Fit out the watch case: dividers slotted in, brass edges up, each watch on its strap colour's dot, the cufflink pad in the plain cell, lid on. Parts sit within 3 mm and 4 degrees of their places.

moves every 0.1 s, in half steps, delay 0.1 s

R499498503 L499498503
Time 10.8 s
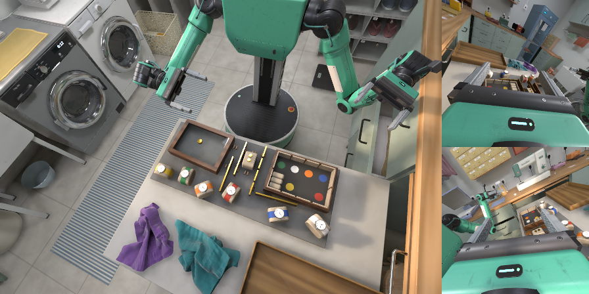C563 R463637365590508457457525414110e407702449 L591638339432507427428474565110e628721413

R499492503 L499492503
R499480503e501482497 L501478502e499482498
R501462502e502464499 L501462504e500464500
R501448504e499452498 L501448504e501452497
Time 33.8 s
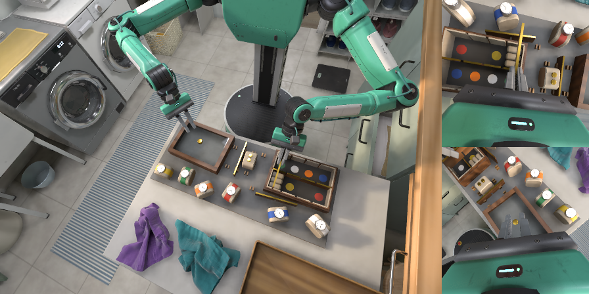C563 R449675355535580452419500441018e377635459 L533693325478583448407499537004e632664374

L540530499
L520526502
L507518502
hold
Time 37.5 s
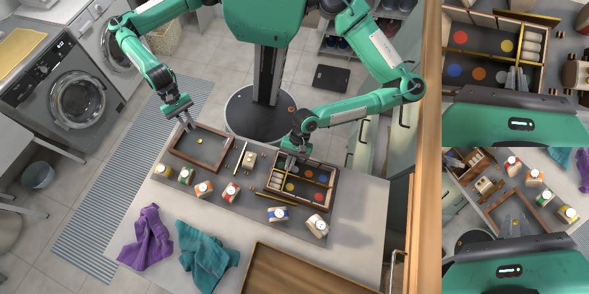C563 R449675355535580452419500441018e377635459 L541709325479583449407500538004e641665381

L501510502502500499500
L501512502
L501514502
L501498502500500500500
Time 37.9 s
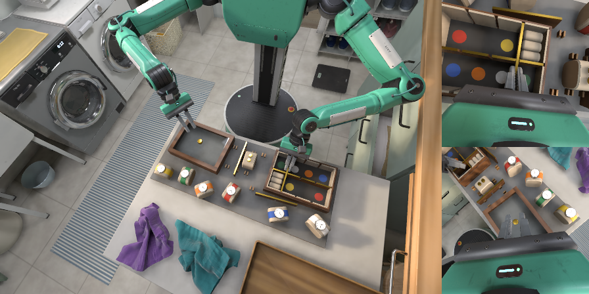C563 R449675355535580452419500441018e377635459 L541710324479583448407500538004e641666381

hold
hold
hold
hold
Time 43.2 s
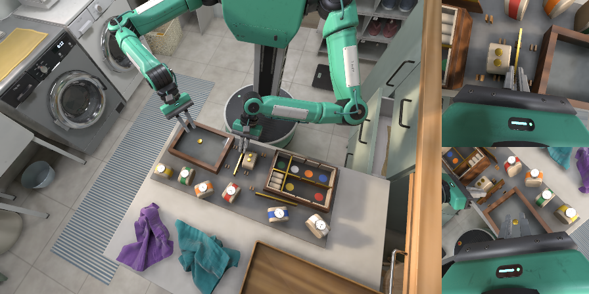C563 R449675355535580452419500441018e377635459 L496706345479584450407499538007e598679370

L503510503
L503510501
L501510502
L501510502
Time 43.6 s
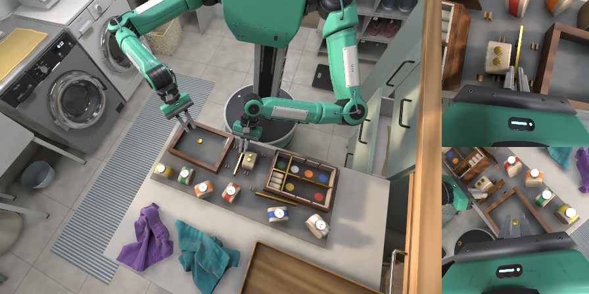C563 R449675355535580452419500441018e377635459 L496708345479584450407499538007e599680370

L501510502
L503510501
L503510501
L503510501
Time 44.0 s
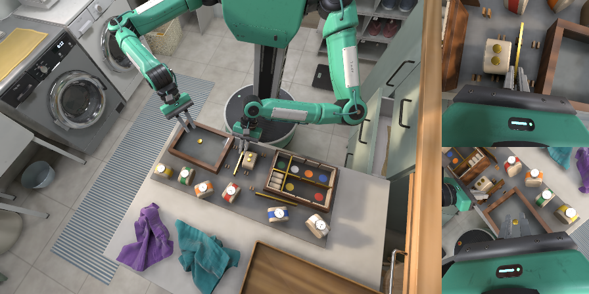C563 R449675355535580452419500441018e377635459 L496711345479584451407499538007e599681371

L501510502
hold
hold
hold
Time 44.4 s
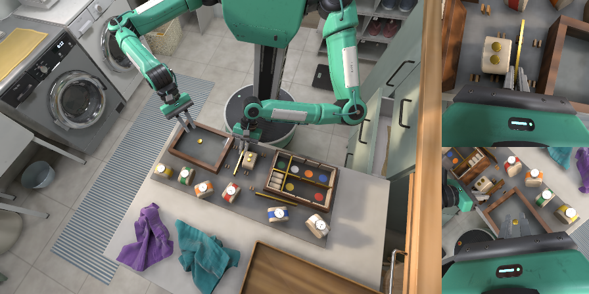C563 R449675355535580452419500441018e377635459 L496713345479584451407499538007e599682372

L503498501500500500493
hold
hold
hold
hold
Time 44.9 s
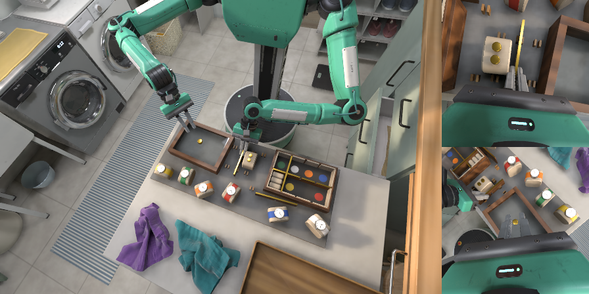C563 R449675355535580452419500441018e377635459 L496713345479584451407499538004e599682372

hold
L501490502
L500478500
L500456500
L504438501
L519422494
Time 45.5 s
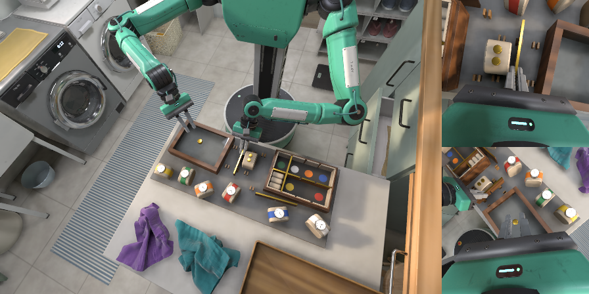C563 R449675355535580452419500441018e377635459 L496708345479584451407499538004e599680371

L539418485
L569442473
L591474464
L604494457
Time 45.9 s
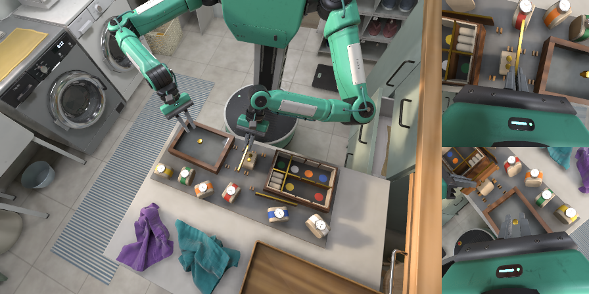C563 R448675355535580452419500441018e377635459 L503694342479584451407499538004e604674368

L606498457
L604500459
L603498460
L602500458
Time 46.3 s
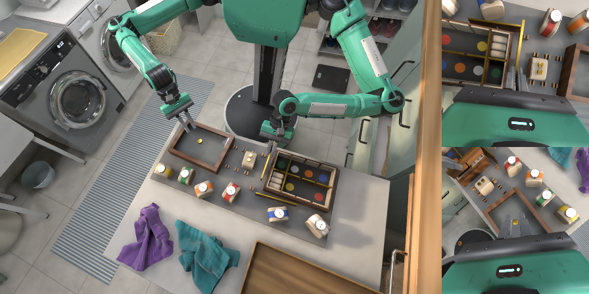C563 R449675355535580452419500441018e377635459 L525693333479584451408499538004e626668373

L602500458e585452535
L595502462
L584506468
L560522478
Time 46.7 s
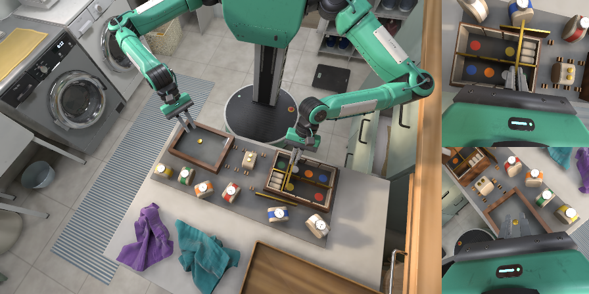C563 R449675355535580452419500441018e377635459 L545694324479584451407499538004e645659380

L536532488
L515530495
L504520499
L499508503
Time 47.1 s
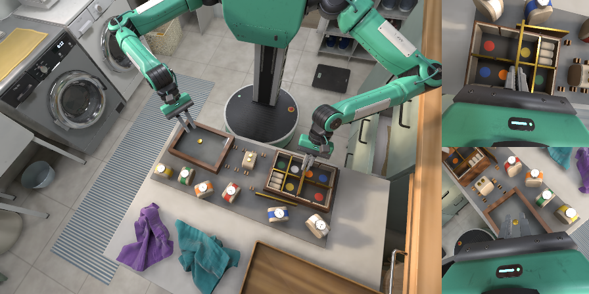C563 R449675355535580452419500441018e377635459 L554699320479584451407499538004e651656385

hold
hold
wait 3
L497498503
hold
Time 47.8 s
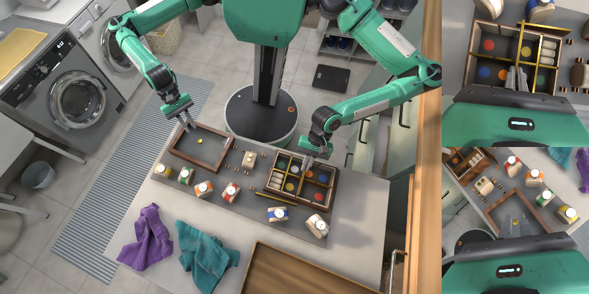C563 R449675355535580452419500441018e377635459 L554701320479584451407499538004e651657385

hold
hold
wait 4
L501498502497498499500
L501502502
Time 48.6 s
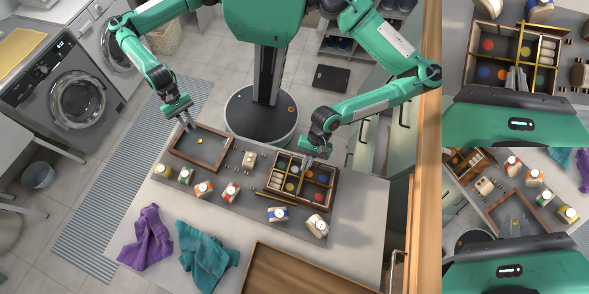C563 R449675355535580452419500441018e377635459 L554701320479584450407499538004e651657385

L499508503
L501510502
L501510502
L501510502
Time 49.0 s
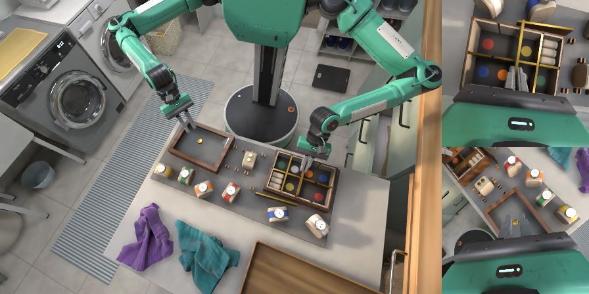C563 R449675355535580452419500441018e377635459 L554703320480584450407500537004e650658385

L501510502
L501508502
L501510502
L501510502
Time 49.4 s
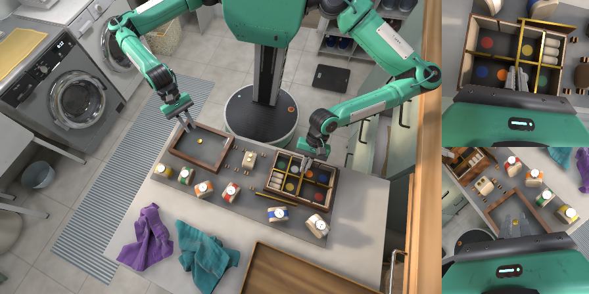C563 R449675355535580452419500441018e377635459 L554705320480584449407500537004e650659386

L501510502
L499510503502500499500
L499510503
L501510502
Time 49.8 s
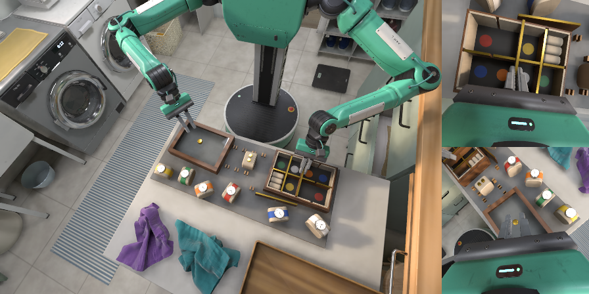C563 R449675355535580452419500441018e377635459 L554708320480584450407500537004e650659386

L501510502
L501510502
L499510503
L499510503
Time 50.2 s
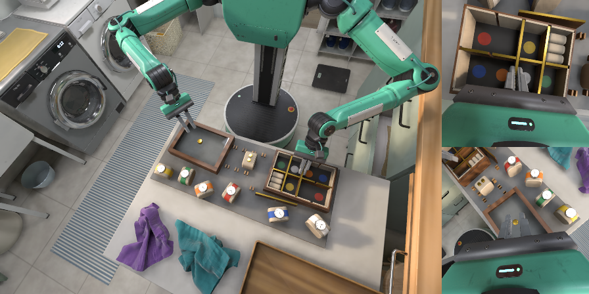C563 R449675355535580452419500441018e377635459 L554710320480584450407500537004e650660386

L501510502
L501512502
L501514502
L501498502
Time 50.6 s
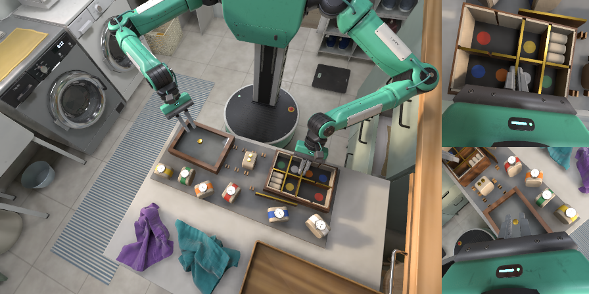C563 R449675355535580452419500441018e377635459 L554711320480584450407500537004e650661386

hold
hold
hold
hold
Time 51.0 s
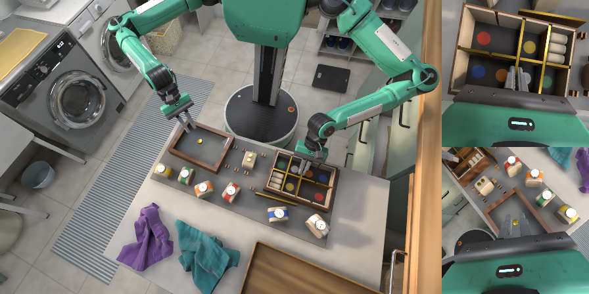C563 R449675355535580452419500441018e377635459 L554711320480584450407500537004e650661386

hold
L501498502500500500514
hold
hold
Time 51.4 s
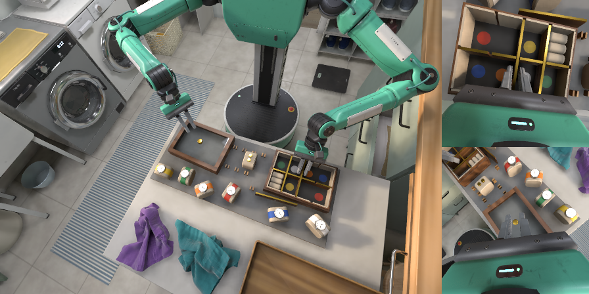C563 R449675355535580452419500441018e377635459 L554711320480584450407500537018e650661386

hold
hold
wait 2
L499486503
L499472503500502500500
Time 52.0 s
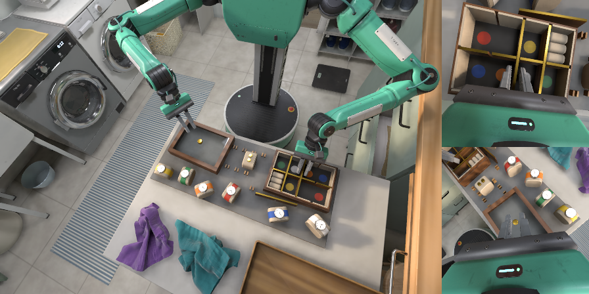C563 R449675355535580452419500441018e377635459 L554711320480584450407500537018e650661386

L496454499500506500500
L489444493500512500495
L481452487498522501500
L473470482498532501500
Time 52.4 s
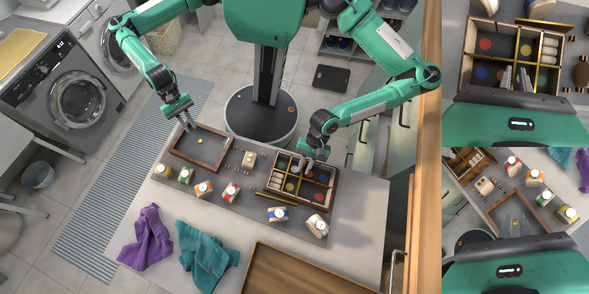C563 R449675355535580452419500441018e377635459 L553703320478585451409500541014e650658385

L468486479500538500500
L467492477500538500500
L468498479500538500500
L468498481498538501500
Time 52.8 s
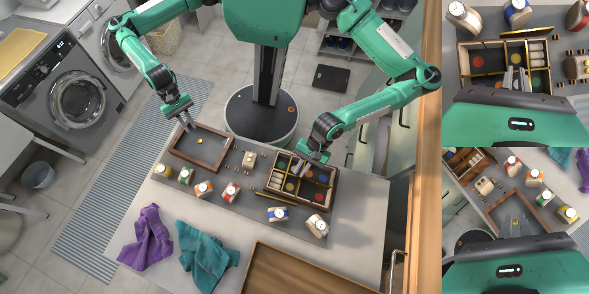C563 R449675355535580452419500441018e377635459 L547699315467584458422500562013e647657382

L468498481498538501500
L468496481498540501500
L468498481501540502500
L469498483501538502500
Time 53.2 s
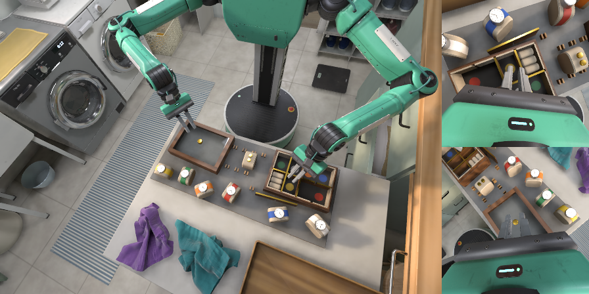C563 R449675355535580452419500441018e377635459 L540699311456584468442501582013e643658378

L469498483500538500500
L469498483498538501500
L469498483498538501500
L471498482500538500500
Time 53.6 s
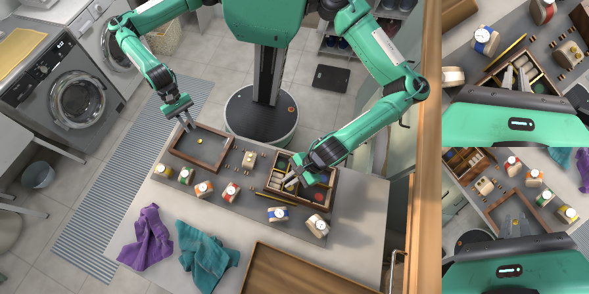C563 R449675355535580452419500441018e377635459 L534699307448584482467500594013e636659374

L471498482500538500500
L471498482500540500500
L472500484500538500500
L472498484500538500500
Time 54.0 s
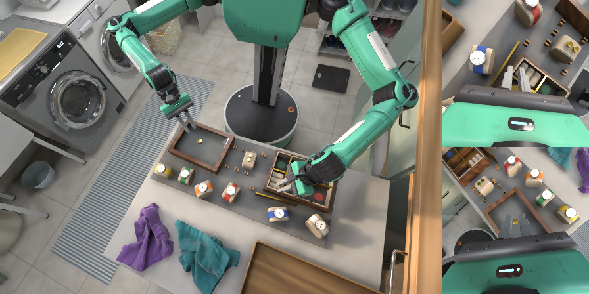C563 R449675355535580452419500441018e377635459 L527699302445584497494500600013e626660368

L474500485498536501500
L477500487498532501500
L482506489500524500500
L487508492500520500500
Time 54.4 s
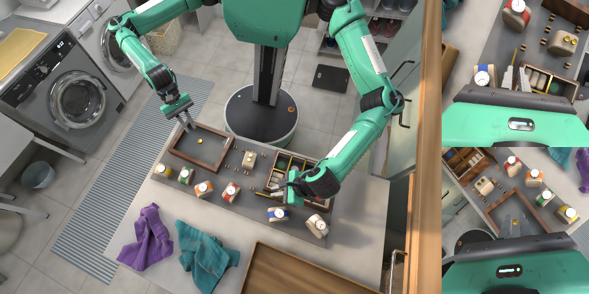C563 R449675355535580452419500441018e377635459 L522699299446583511520500598013e614659363

L492510496500512500500
L496508499500506500500
L500506500500502500500
L501500502
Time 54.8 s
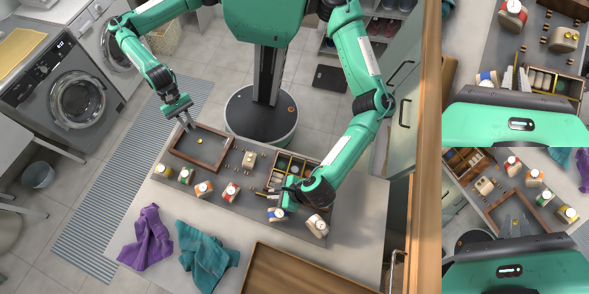C563 R449675355535580452419500441018e377635459 L520702297447583517530500595013e608659361

hold
hold
L501510502498502501500
L501522502
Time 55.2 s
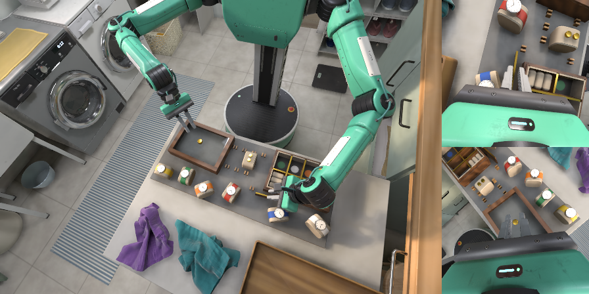C563 R449675355535580452419500441018e377635459 L520702297447583517530500595013e608659361

L501532502
L501534502
L501528502
L501520502
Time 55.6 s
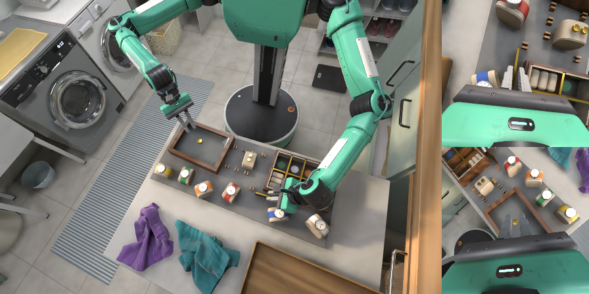C563 R449675355535580452419500441018e377635459 L520708297447583517531501595013e607662362

hold
hold
hold
L501498502500500500487
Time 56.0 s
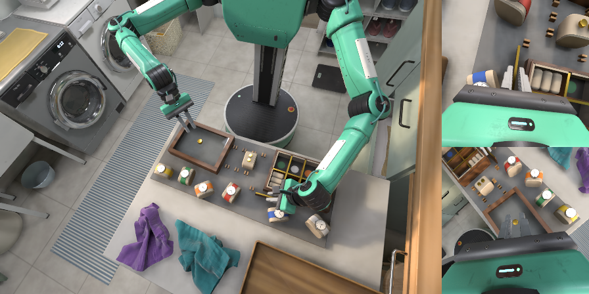C563 R449675355535580452419500441018e377635459 L520711297447583517531501595013e606663362

hold
L501498502
hold
hold
hold
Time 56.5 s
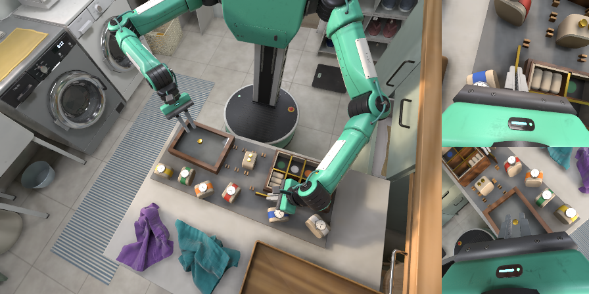C563 R449675355535580452419500441018e377635459 L520711297447583517531501595004e606663362

L501488502
L501478502
L503458501
L503442503500496500500
L512434504500486500500
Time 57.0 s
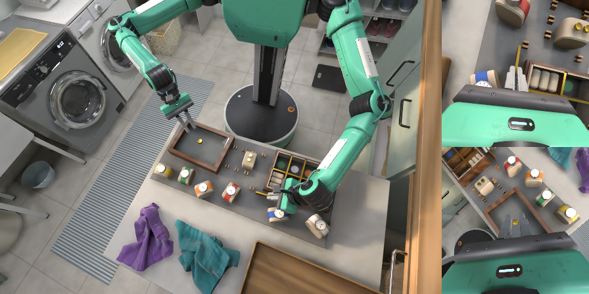C563 R449675355535580452419500441018e377635459 L520707297447583517531501595003e607661362

L525440505500474500500
L534458506500466500500
L535476505500464500500
L534490506501464502500
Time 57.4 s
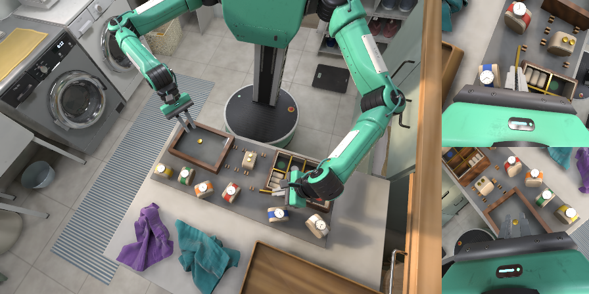C563 R449675355535580452419500441018e377635459 L524696298445583508515501599003e616657363

L534496506501464502500
L534498508500462500500
L536498507500462500500
L536498507500464500500
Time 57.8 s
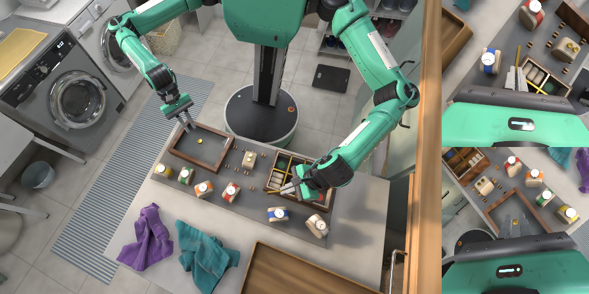C563 R449675355535580452419500441018e377635459 L531695299445583493489500599003e628657368

L537498505500464500500
L535498505500464500500
L536498507500464500500
L536498507500464500500
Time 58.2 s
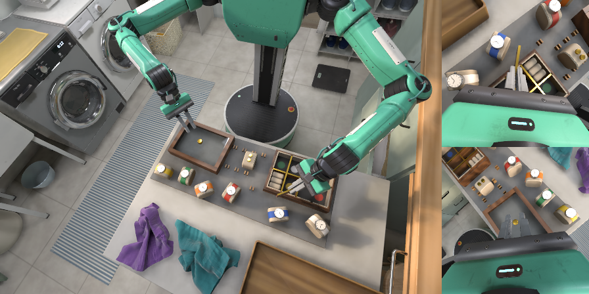C563 R449675355535580452419500441018e377635459 L539694299448583479463500593003e637656373

L538498506500462500500
L536498507500462500500
L537498509499464498500
L539496508500464500500
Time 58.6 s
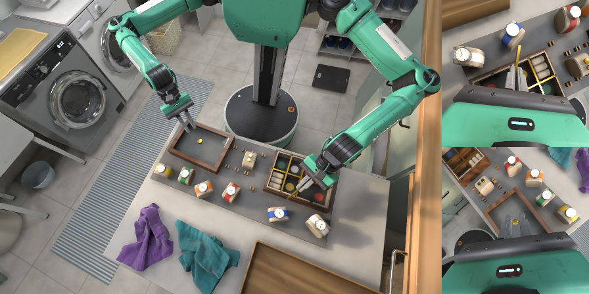C563 R449675355535580452419500441018e377635459 L546695301455583466439500580003e644654377

L539498508500464500500
L538500506500462500500
L536498507500462500500
L534500508500466500500
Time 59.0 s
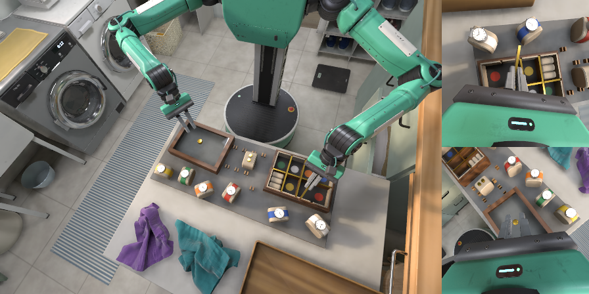C563 R449675355535580452419500441018e377635459 L554695302466583456421500561003e648653381

L532504508500470500500
L525508506500476500500e506498504
L519514506499482498500e501502502
L510514505499490498500e498504501
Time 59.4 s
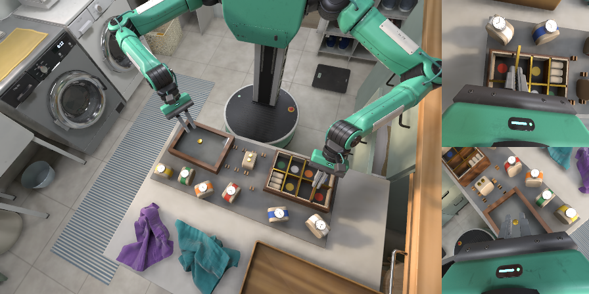C563 R449675355535580452419500441018e377635459 L561696303476583450409499542003e651652383

L503514503500496500500
L501506502
hold
hold
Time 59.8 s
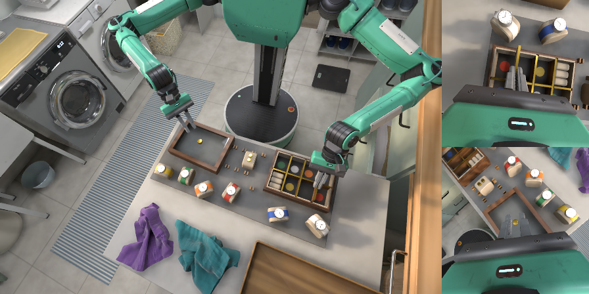C563 R449675355535580452419500441018e377635459 L562699303479583449407500538003e651653384

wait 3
L501500502
L501502502500498500500
L501504502
L499506503
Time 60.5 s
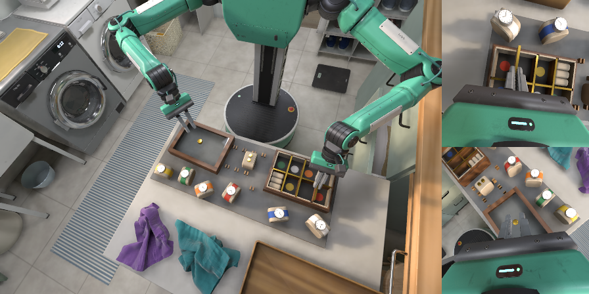C563 R449675355535580452419500441018e377635459 L562699303479583449407500537003e651653384

L499508503
L499510503
L501510502
L501512504
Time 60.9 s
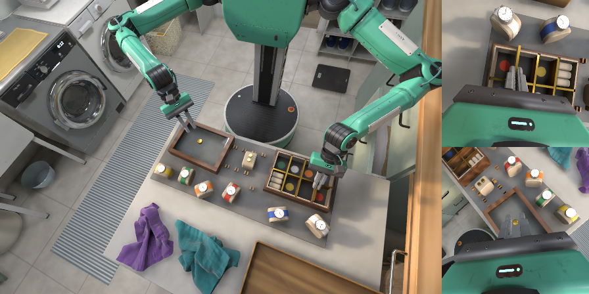C563 R449675355535580452419500441018e377635459 L562701303479583449407500537003e651654384

L501512502
L501512502
L501510502
L501510502
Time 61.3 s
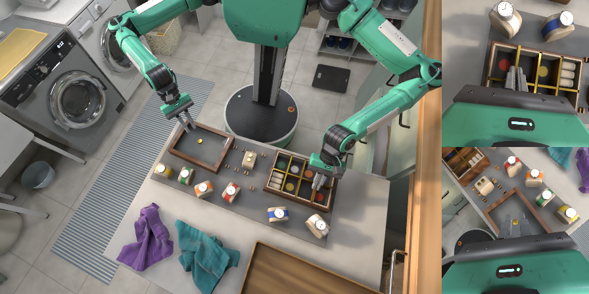C563 R449675355535580452419500441018e377635459 L562704303479583449407500537003e651655384

L501510502
L501510502
L501510502
L501510502498500501500
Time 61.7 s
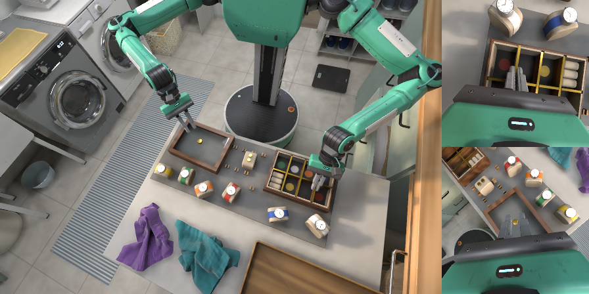C563 R449675355535580452419500441018e377635459 L562707303479583449407499537003e650655384

L501510502
L501510502
L501510502
L501510502
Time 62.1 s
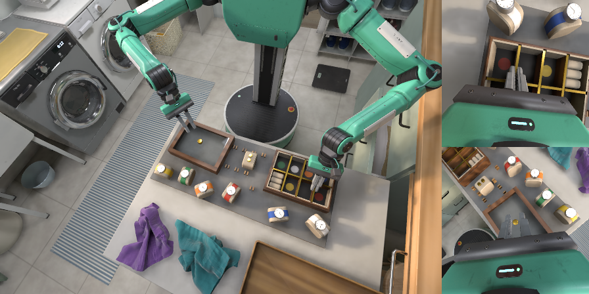C563 R449675355535580452419500441018e377635459 L562709303479583448407499537003e650656385

L501512502
L501498502
hold
hold
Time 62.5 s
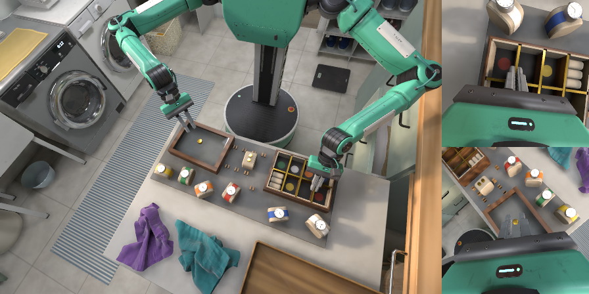C563 R449675355535580452419500441018e377635459 L562709303479583448407500537003e650657385

hold
hold
hold
L501498502500500500514
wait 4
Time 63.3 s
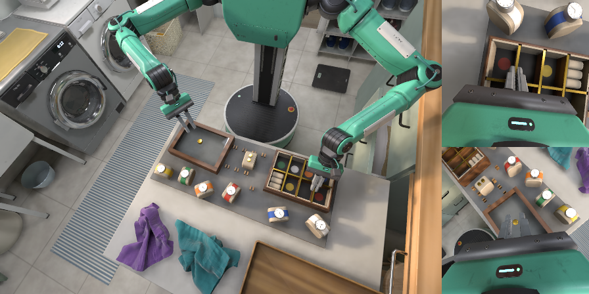C563 R449675355535580452419500441018e377635459 L562709303479583448407499537006e650657385

hold
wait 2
L499486503
L498474501
L496456499500502500500
